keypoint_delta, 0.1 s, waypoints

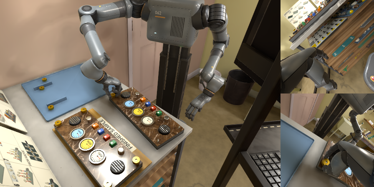R -141 606 800, 0 100 -1, 83 1 56, 18, tips 15 29 123, 25 64 124, 6 62 124, -13 41 58. L 334 751 816, 0 100 0, 83 0 56, 80, tips 17 2 123, 28 -94 124, 6 -95 125, -17 -96 121. Base. Camera 1533, 1 60 80, 100 -1 0

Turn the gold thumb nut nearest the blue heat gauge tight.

R501499501508500514490500487t506526490i499489497m500486494r500501499 L500499501496500497504500502t500500500i500500500m500501500r500500500 B500500501
